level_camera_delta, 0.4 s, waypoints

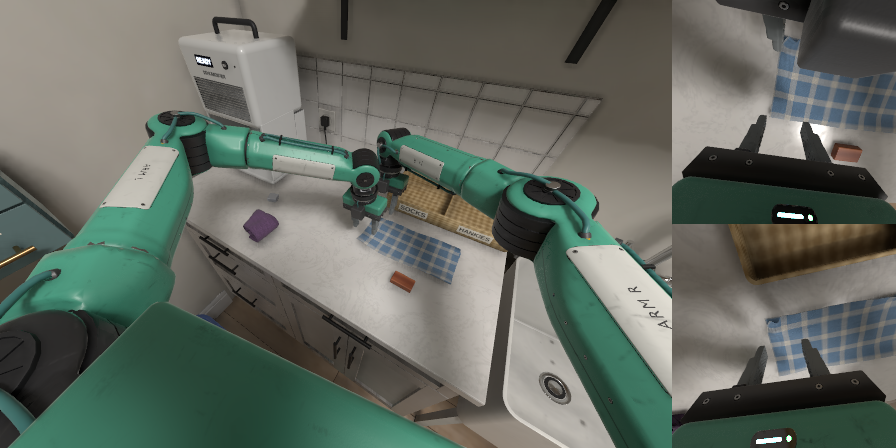R 151 498 551, -2 99 -12, 83 -5 -55, 51. L 87 499 467, 12 99 6, 83 -6 -56, 51. Base. Head 22 46. Camera 572, 0 72 69, 100 0 0

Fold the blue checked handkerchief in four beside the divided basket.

R492504506501500500500 L502502504500499500500 B500500500 E499500
